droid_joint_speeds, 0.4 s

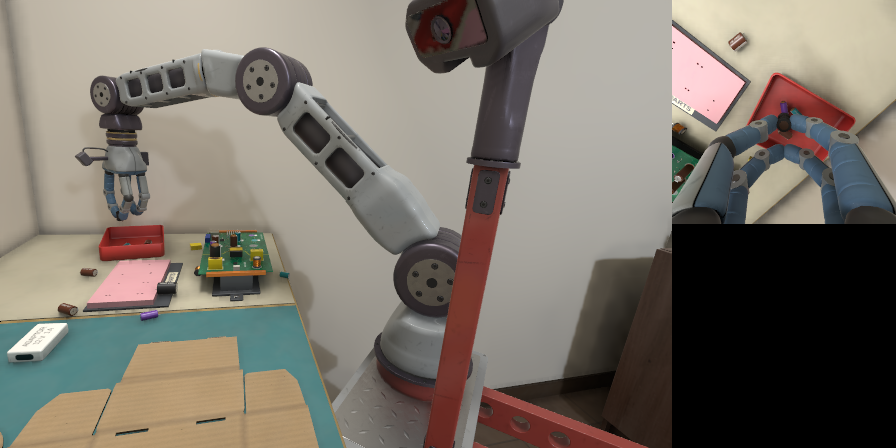R joints -7 43 59 0 79 14, 1007 88 901, -1 0 -100, 99 -11 -1, 10, tips 19 -13 147, 18 13 147, -18 5 143, -18 -5 143. Torso joints 226. Base. Camera 224 591 1129, 43 -87 -26, -88 -46 8

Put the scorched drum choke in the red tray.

[-0.01, 0.07, 0.12, 0.00, -0.19, 0.01, 1.00, 0.000, 0.000, 0.000, 0.000, 0.000, 0.000, 0.000, 0.000, 0.000, 0.000, 0.000, 0.000, 0.000, 0.000, 0.000, 0.000]
